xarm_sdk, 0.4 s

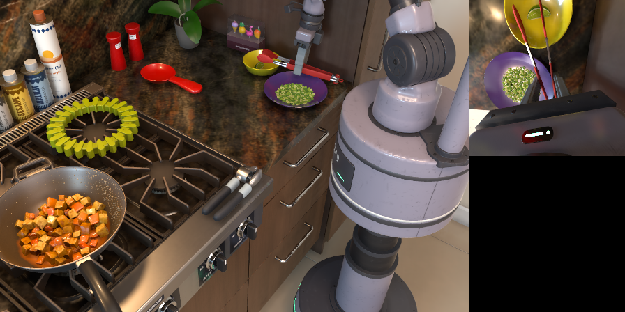R 168 -431 961, 12 1 -99, -52 -85 -8, 33. Camera 555 896 1809, -10 -74 -67, -99 13 0
arm.set_servo_cartesian([168.3, -430.8, 961.3, -175.7, -5.4, -31.8])
arm.set_gripper_position(251)

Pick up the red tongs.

arm.set_servo_cartesian([168.3, -430.8, 963.6, -175.7, -5.4, -31.8])
arm.set_gripper_position(174)
